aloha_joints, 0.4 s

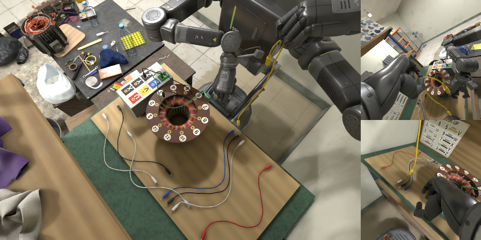R joints 90 6 -85 124 50 -84 105, 303 153 154, -12 32 -94, 94 34 0, 15, tips 17 26 107, 17 68 108, 6 44 74, -10 41 66, -22 39 59. L joints 108 57 -30 108 116 -96 16, 308 210 502, 20 -28 -94, -54 77 -34, 0, tips 18 -39 107, 19 -51 108, 7 -45 63, -10 -43 56, -22 -42 51. Torso joints 263. Base. Camera 687 294 832, -23 -29 -93, -74 67 -2
[1.882, 0.988, -0.515, 1.881, 2.028, -1.682, 0.287, 0.00, 0.018, -0.039, 0.107, 0.019, -0.051, 0.108, 0.007, -0.045, 0.063, -0.010, -0.043, 0.056, -0.022, -0.042, 0.051, 1.577, 0.097, -1.484, 2.164, 0.873, -1.462, 1.835, 0.15, 0.017, 0.026, 0.107, 0.017, 0.068, 0.108, 0.006, 0.044, 0.074, -0.010, 0.041, 0.066, -0.022, 0.039, 0.059, 0.263, 0.000, 0.000, 0.000]

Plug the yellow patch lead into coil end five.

[1.882, 0.988, -0.515, 1.882, 2.029, -1.682, 0.287, 0.00, 0.020, -0.057, 0.095, 0.023, -0.036, 0.096, 0.007, -0.045, 0.063, -0.011, -0.042, 0.056, -0.022, -0.042, 0.051, 1.576, 0.097, -1.484, 2.164, 0.873, -1.462, 1.836, 0.15, 0.017, 0.025, 0.106, 0.017, 0.068, 0.108, 0.006, 0.044, 0.074, -0.011, 0.041, 0.066, -0.021, 0.040, 0.058, 0.263, 0.000, 0.000, 0.000]
